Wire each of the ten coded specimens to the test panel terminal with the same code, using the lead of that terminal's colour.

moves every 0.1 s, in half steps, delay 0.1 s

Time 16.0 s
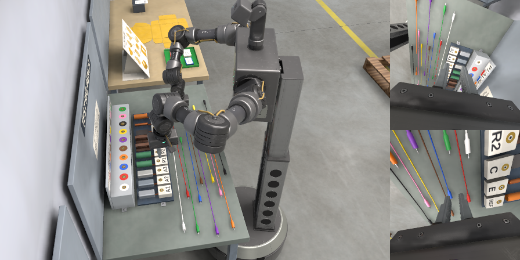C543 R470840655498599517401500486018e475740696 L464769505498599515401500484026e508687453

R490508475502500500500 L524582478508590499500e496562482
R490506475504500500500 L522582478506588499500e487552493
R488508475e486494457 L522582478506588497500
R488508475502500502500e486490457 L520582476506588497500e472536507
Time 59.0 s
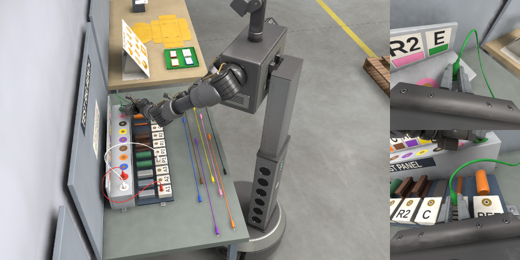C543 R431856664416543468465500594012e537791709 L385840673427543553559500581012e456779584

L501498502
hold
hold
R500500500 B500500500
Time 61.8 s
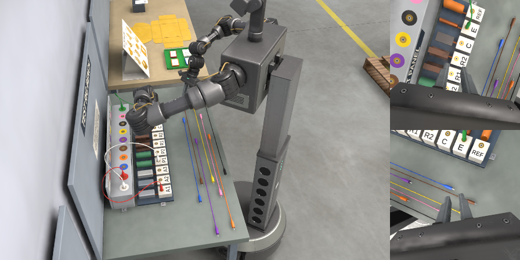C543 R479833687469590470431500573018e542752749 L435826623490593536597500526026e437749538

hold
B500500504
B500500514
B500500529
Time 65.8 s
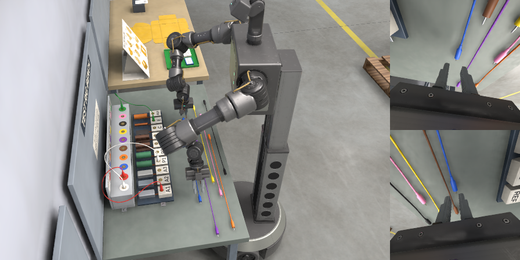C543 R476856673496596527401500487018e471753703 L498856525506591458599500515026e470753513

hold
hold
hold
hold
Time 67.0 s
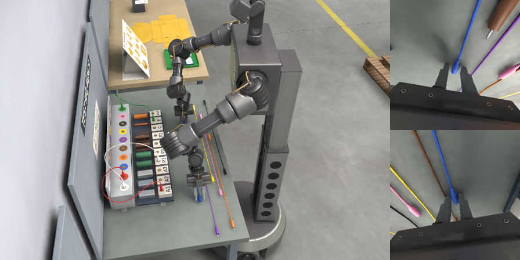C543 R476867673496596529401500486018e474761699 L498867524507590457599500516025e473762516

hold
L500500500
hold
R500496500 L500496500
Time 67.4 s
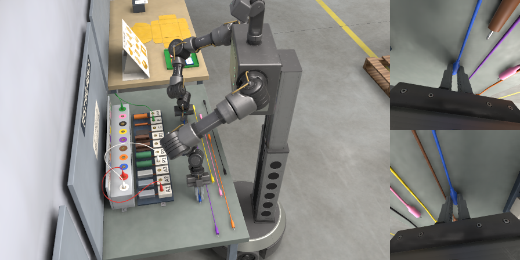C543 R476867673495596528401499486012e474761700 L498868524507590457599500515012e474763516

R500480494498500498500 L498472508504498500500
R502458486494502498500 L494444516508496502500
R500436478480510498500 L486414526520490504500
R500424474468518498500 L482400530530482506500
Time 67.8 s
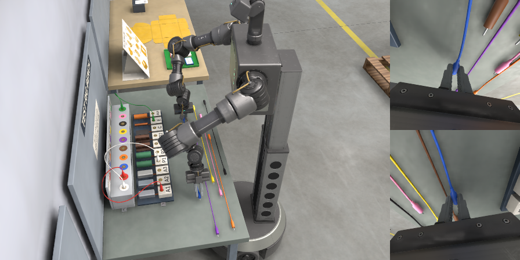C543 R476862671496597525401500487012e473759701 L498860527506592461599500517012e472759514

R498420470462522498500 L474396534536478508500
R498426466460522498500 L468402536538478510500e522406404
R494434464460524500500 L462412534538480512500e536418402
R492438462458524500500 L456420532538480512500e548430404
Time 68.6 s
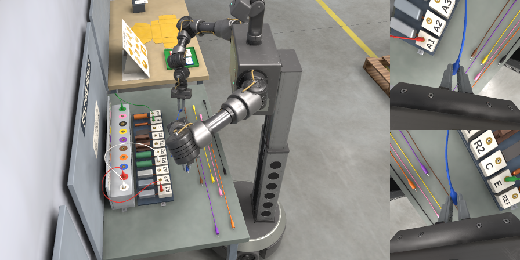C543 R473834657494596472402500520012e485744732 L482825540494599512589500545012e484728479

R484458456460522510500 L440448528536480522500
R482458454462524512500 L436452528534480522500
R478462452462524514500 L432458528532478522500
R474466452462524516500e540530520 L430460528532478524500
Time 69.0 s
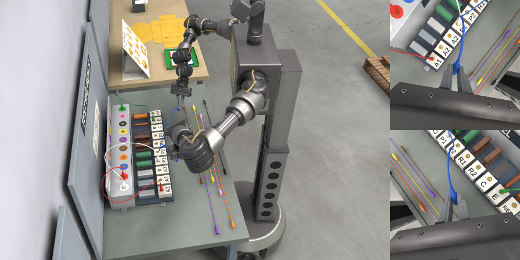C543 R470825648481584450407500536012e495747741 L469814546477592533582500557012e496726467

R472470450462526518500 L424464528532478526500
R468474448464526518500 L422466526530478526500
R464480446466526520500 L416472524528476528500e514528494
R458486444468526522500 L414476524526476530500
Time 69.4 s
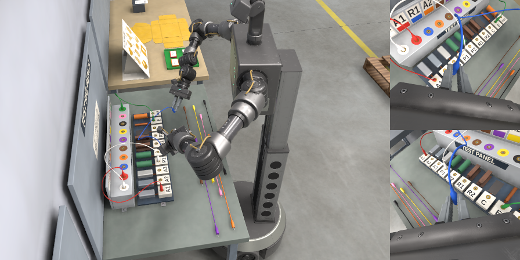C543 R463819638461566435414500551012e502754743 L454807552456577546572500570012e503730463

R454496442468528524500 L406484524526474530500
R448504444468528524500 L400490524526474530500
R442518446470528526500 L394500522522474532500
R440534448474530526500 L388512518518472530500e466574548
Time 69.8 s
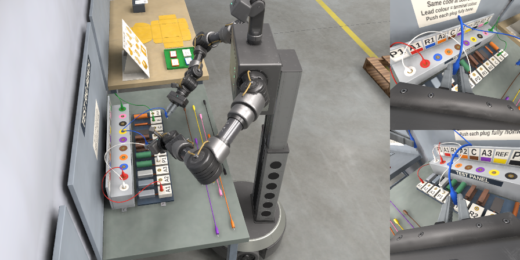C543 R453819626440543432425500566012e507771736 L434803556434557548559499581012e502739465

R444556454484532518500 L384534516512470522500e452570564
R448572460492530510500 L384556512508470512500e444566576
R458584468498526504500 L404582508502472504500e452568580
R472588476500520500500 L428600504500474500500e464570578
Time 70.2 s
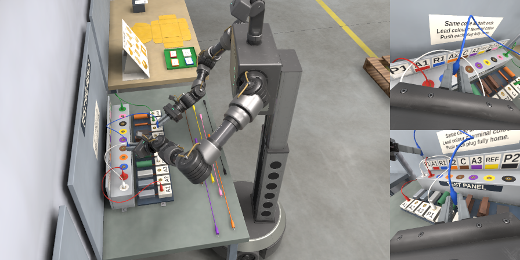C543 R442830618423529443440500580012e511790718 L411811559418544537541499591012e494752477

R486580484 L458600502498478500500
R496570490500504500500 L482590502500484500500
R500550496 L496568502500490500500
R502536496 L500550502500494500500
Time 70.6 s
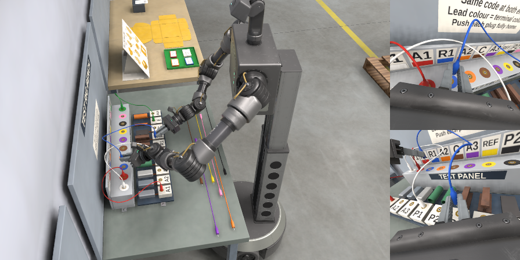C543 R439845615419528448446500584012e514799706 L403829559414544526528499596012e489765490

R500518498 L500526502
hold
hold
R502500500
R502502500 L502500500
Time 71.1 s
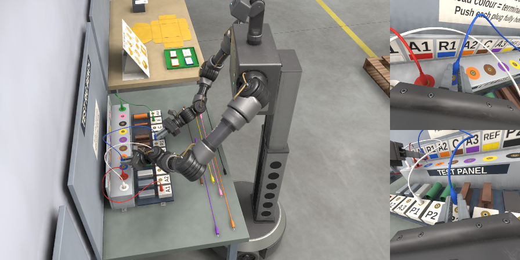C543 R439849615419529448446500584012e515800703 L403834559413544524527500596012e489770494

R502510500 L502506500500498500500
R502518498 L502512500498498502500
R502520498500500502500 L502516500
R500518500 L502516500
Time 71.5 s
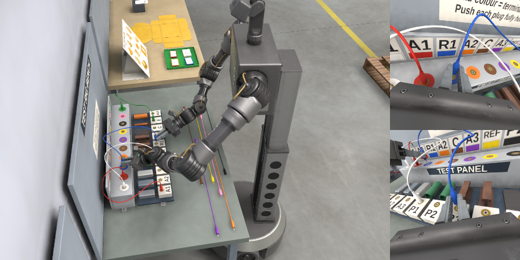C543 R439851615419529448446500584012e515801702 L403835559413544523526500597012e490771494

R500518500 L500518500
R500520498 L500520500
R500532500504500496500 L500530500500500496500
R500538500506500492500 L498540500498500492500
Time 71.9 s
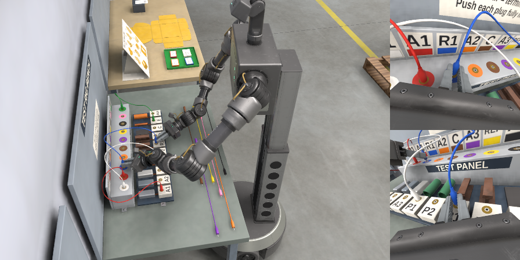C543 R439854615419527448446500584012e516802699 L403838559413543523526500597012e490773496

R500540500506498490500 L498540500498500490500
R500538500506498490500 L498542500496500490500
hold
hold
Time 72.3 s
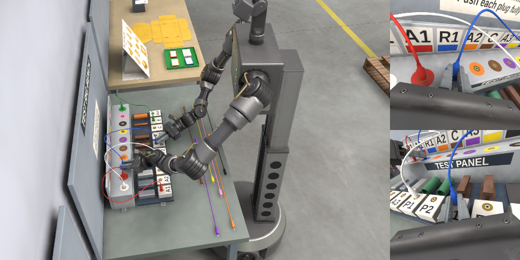C543 R439856615419528448446500584012e516802697 L403840559413543523525500597012e490774498

R500528500506500492500 L500528500498502492500
R502516500504500494500 L500516500498502494500
R502508500502498496500 L500508500498502496500
R502502500502498498500 L500502500498502498500
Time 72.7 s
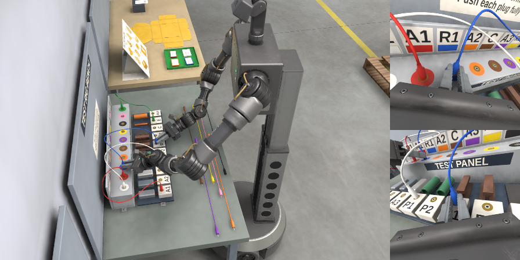C543 R439856615419528449446500584012e516803698 L403840559413543523525500597012e490774498

R502500500 L500500500
R502498500 L500498500
R502498500500500500500 L500498500500500500500
hold
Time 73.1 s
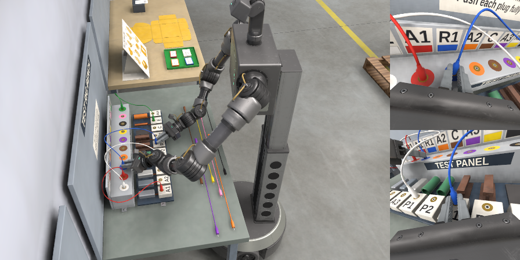C543 R439856615419528448446500584012e516803699 L403840559413543523526500597012e490774497

hold
hold
hold
R502498500500500500514 L502498500500500500514
hold
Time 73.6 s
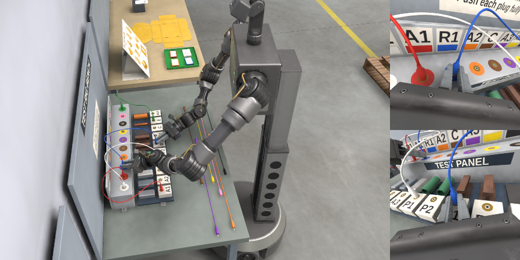C543 R439856615419528448446500584012e516803699 L403840559413544523526500597012e490774497

hold
L502498500
hold
hold
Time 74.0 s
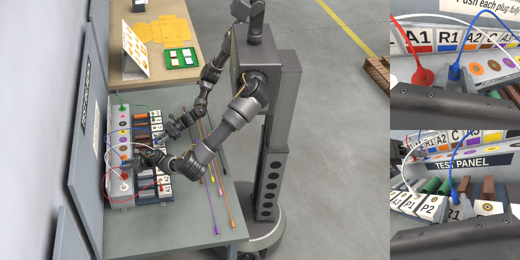C543 R439856615419528448446500584026e516802699 L403840559413543523526500597026e490773497

R510492508502500498500 L512492496500502498500
R528474520504498494500e498482546 L536476492498504494500
R546454534508492486500 L562456486496510486494
R554436546514484476500 L582442488492518476500e512420418
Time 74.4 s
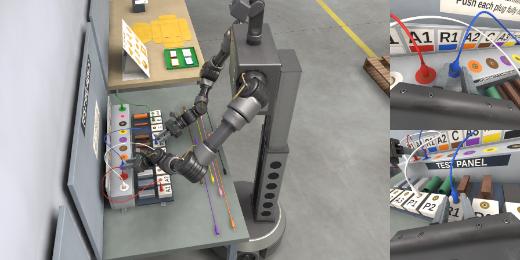C543 R442852617421532448445500584026e516801703 L407837558415546525528500596026e491771493

R556432554522476470500 L588440492490524468492e508406422
R552438560526472468500 L592448496486526466500e504406436
R548450562528472470500 L590462498484528466500
R546462564528472472500 L590474498482528466500
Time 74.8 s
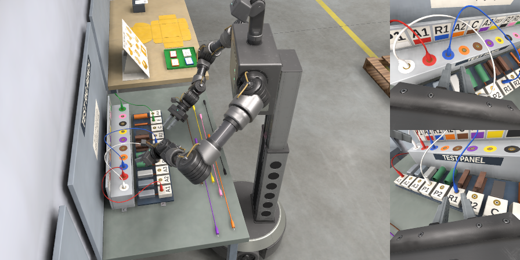C543 R454840628438554444433500574026e511785725 L426826556431565532543500590018e493755478

R544472568530472472500 L588482496482528466500
R542480570532472472500 L588490496480528466500
R536486574534472474500 L586496496478528468500
R532492574536472476500 L584502498476528468500
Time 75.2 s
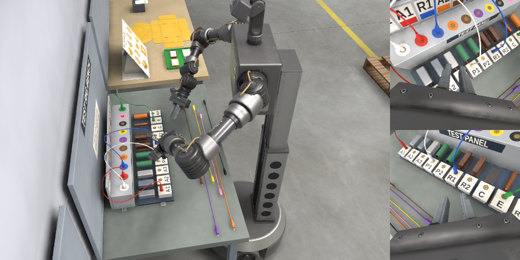C543 R463834642460575448420499560026e504765738 L443822556454582534560500580018e492742474

R530496576536472476500 L584506498474528470500e456458536
R528500576536472478500 L582510496472526472500
R526504576538472480500 L580512496470526474500
R524508576540472482500e456454480 L580516496470528474500
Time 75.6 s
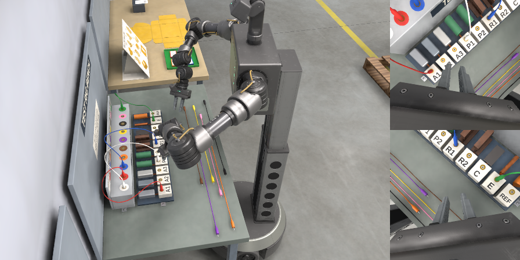C543 R469833657482591462410500543026e497751741 L460823555476594525574501568018e485734479

R520510574540472484500 L578520496470528476500
R518512578542472486500 L578526496468528476500
R516516576542474488500 L576530496468526478500
R516520578542472490500 L576534496466526480500
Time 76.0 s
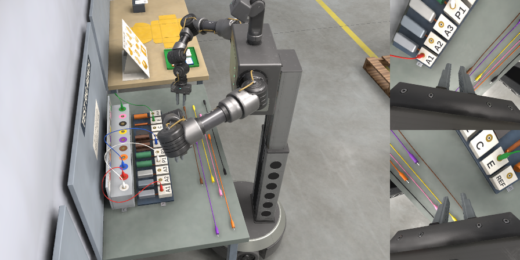C543 R473835672496599486403500525026e490744737 L476828554495600507585500552018e475733492

R514524580542472494500e464488464 L576540496466526482500
R512528580542472496500e462486460 L574546496466528486500e457528626
R508538580542472498500e460492452 L570556494466528486500e467536638
R506546576540474498500e462506446 L560566496466526488500e483554638
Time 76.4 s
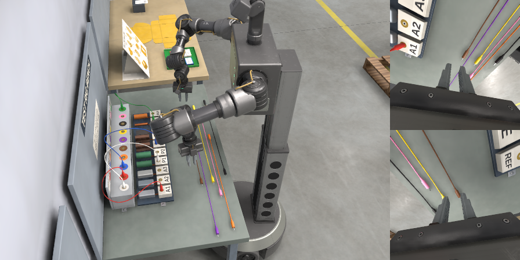C543 R476840688500599514400499506026e483741731 L491836553505599484594501535018e466738513

R504556566538476500500e470526444 L550574498468522490500e495562634
R500560546532480502500e478544444 L534574500472520494500e507560616
R500558524524484502500 L516564500478516496500e514554584
R500548510518488502500 L508552500486512496500e516544552
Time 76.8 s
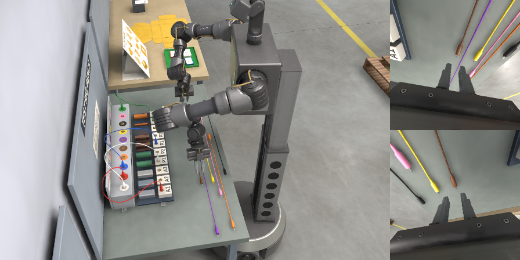C543 R477852700496593537401500489026e477746720 L500851553507592462598501520018e464749540

R500530502512492502500 L502532498492508498500e512528528
R500514498 L500516500
hold
hold
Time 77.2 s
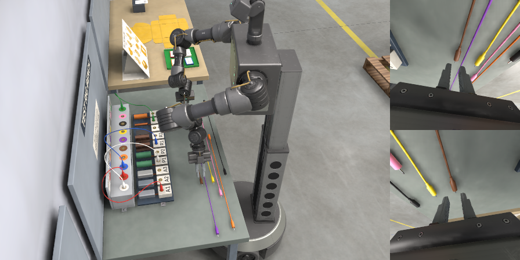C543 R477857701493590544401500485026e476752713 L500857552506590457599500515018e467756547

hold
R500516500 L502514500500498500500
R500532502 L502530498
R500540502 L502540498
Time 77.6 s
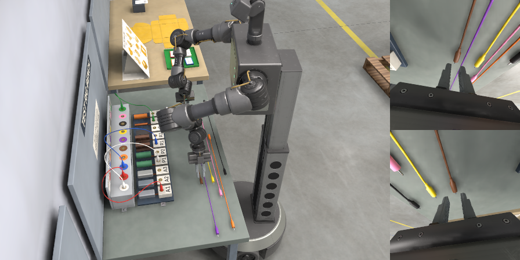C543 R477859701493590543401500485026e476753713 L500859553507590457599500516018e467757547

R498538502 L500536500
R500532502 L502530500
R500522502498500502474 L502520500500498500482
R502512500 L502512500
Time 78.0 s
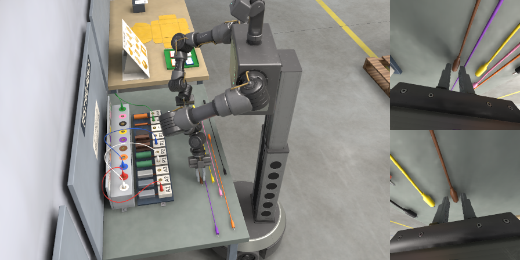C543 R476867701494590544401500485026e478758712 L501866552507590457599500516018e469762547

hold
hold
R500498498 L500496502
R500480494498500498500 L498472508502500502500
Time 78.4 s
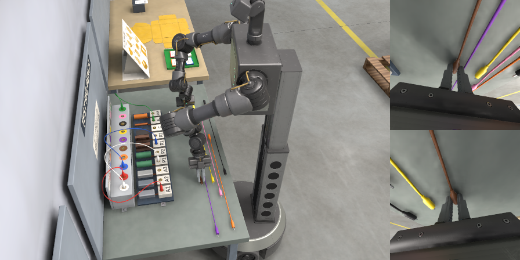C543 R477868701493590543401499485012e478759712 L501867552507590457599500517012e470763547

R500458486492502498500 L496442516506496502500
R500436480480510498500 L488414524518490504500
R500424474470518496500 L482396530530482506500
R496420470462522496500 L474394534538480508500
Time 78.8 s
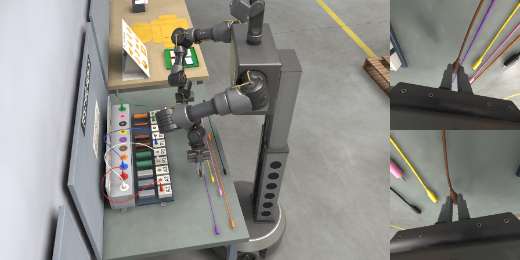C543 R477858698495594535401499489012e478753717 L499854556507593465598501521012e466755544

R494424466460524498500 L466400532538478510500
R492430466458524500500 L458410532538478512500e494414406
R490436466460524502500 L454420534538478514500e504426408
R486442466460524502500 L448428534538478516500e514440408
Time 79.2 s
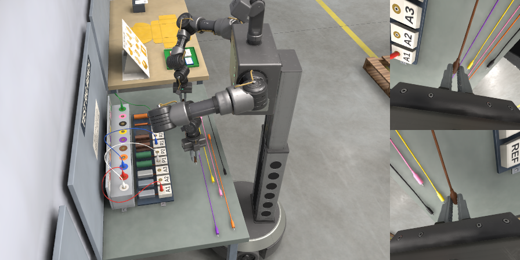C543 R475843692500600508400499506012e485740733 L492834563503600492593501536012e462736526

R486444462458524504500 L444432532538478518500
R482448460458522508500 L440440530536478520500
R480450460460524510500 L438446530536478520500
R478456458460524510500 L434450530536478522500
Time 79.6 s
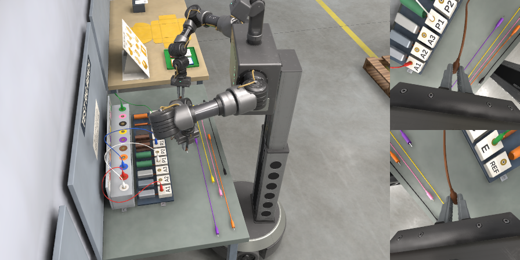C543 R472832684495598480403499523012e497734746 L480821570489598517586501550012e466726508

R474458458460524512500 L430454530534478522500
R472464456462524512500 L428460530532478524500
R468466454462526514500 L426464530532478526500
R464470452464526516500e532514516 L420468528530478528500e532538454
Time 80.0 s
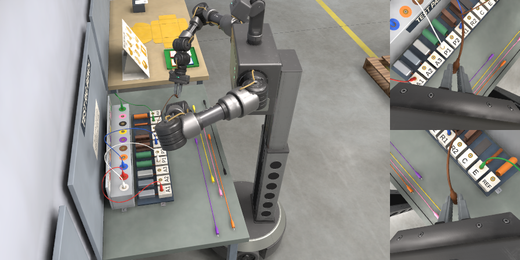C543 R466824675482588456408500539012e507735753 L466811576470588536577500563012e473727494

R462474452464526520500e524520510 L418472526530478528500e534542464
R456480450466526520500e518532502 L414476528528476528500e530560472
R452488452466526522500e512546494 L410482526526476530500e532574480
R446496450468526524500 L402488526526474532500e530584492
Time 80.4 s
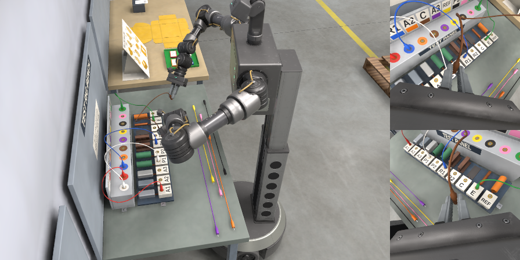C543 R458819665462572442417500555012e512739755 L449806582448572545566500575012e479735487

R442506450470528524500 L396494526524474532500
R436520452472530524500 L392502526522474532500
R434534454474530524500 L382512525518472532500
R438556460482530518500 L378532521512470524500
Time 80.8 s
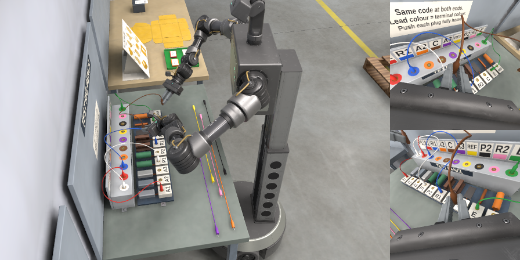C543 R446820655440551439429500570012e511752750 L427805587426552544551500586012e483752488

R446570466492530510500 L382550521506470512500e474554588
R458584472498526504500 L398572520502474504500
R472588478500520500500 L418590516500478502500
R486582486e492554446 L448594510500482500500
